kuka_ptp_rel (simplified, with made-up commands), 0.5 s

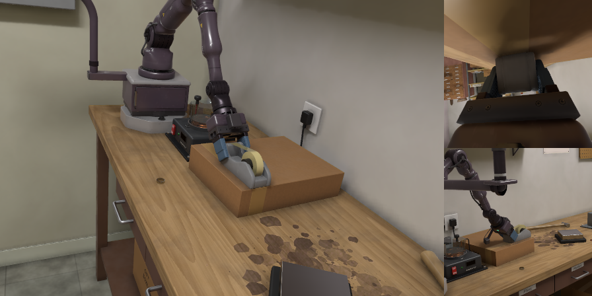R joints -7 48 1 104 7 -15 -6, 524 68 106, 67 7 -74, -11 99 0, 58. Camera 1310 -374 497, -82 42 -39, 40 91 13

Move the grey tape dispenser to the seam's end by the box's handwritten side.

PTP_REL {A1 -0.68, A2 0.09, A3 -0.75, A4 -0.71, A5 0.50, A6 1.77, A7 -0.21}
GRIP(93.5)
